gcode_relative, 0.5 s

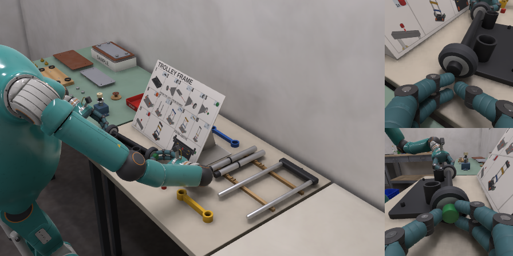R 433 -203 791, -11 98 -15, 99 11 0, 13, tips 0 -16 145, 12 15 146, -12 14 146. L 395 107 785, 38 -76 -52, -90 -45 -1, 0, tips 0 15 142, 12 -1 145, -12 -1 145. Base. Camera -416 -1443 1823, 54 66 -52, 77 -64 -1

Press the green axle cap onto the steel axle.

T1 G91 G1 X0.4 Y-4.2 Z-0.1 A0.0 B0.0 C0.0 S0.1
T1 M100 (thumb) 0.0 3.6 -1.2
T1 M100 (index) 0.0 -2.9 -0.4
T1 M100 (middle) 0.0 -2.6 -1.0
T2 M100 (thumb) 0.0 -2.3 -1.1
T2 M100 (index) 0.0 2.1 -0.9
T2 M100 (middle) 0.0 2.1 -0.9
